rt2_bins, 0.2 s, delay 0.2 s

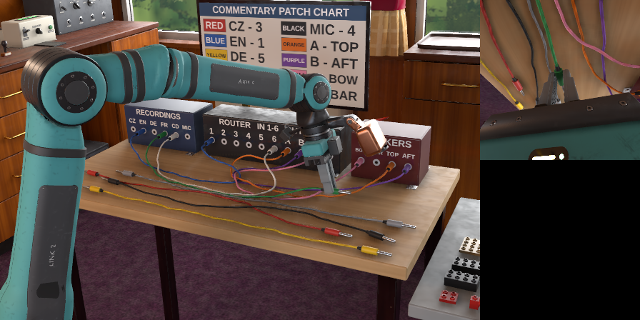R 755 -169 59, 8 -22 -97, 93 36 0, 13. Camera -293 -977 648, 64 68 -36, 71 -70 -5

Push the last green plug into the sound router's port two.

0 125 162 140 128 129 156 254
